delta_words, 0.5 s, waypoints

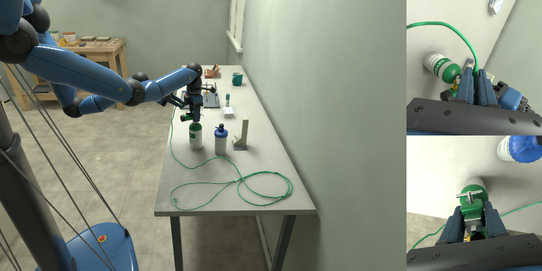R -40 550 1071, 0 100 0, 41 0 -91, 36. L -108 501 1115, 74 61 27, 56 -79 25, 11. Base. Camera 715, 0 52 85, 100 0 0

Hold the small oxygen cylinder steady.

R left 1 up 2 tipaway 0 close 36 L left 5 down 31 near 4 tipleft 2 close 11 B500500500
